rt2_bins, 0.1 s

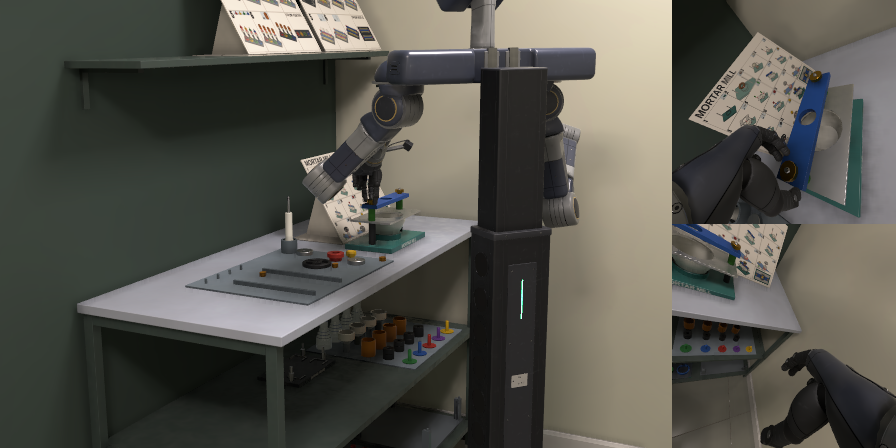R 354 -398 152, 0 0 -100, 100 0 0, 84, tips 15 -3 124, 23 96 125, 7 96 125, -10 40 66, -22 39 60. L 534 79 163, -1 0 -100, -100 10 1, 46, tips 15 -16 124, 24 -77 125, 6 -77 126, -10 -40 66, -21 -39 60. Base. Camera -1967 1197 644, 91 -36 -20, -37 -93 -1

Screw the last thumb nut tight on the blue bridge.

0 128 128 128 128 128 128 32 128 128 128 128 128 128 128 128 128 128 128 128 128 128 128 128 128 128 128 128 128 140 128 125 128 128 131 128 128 131 128 128 128 128 128 128 128 128 128 128
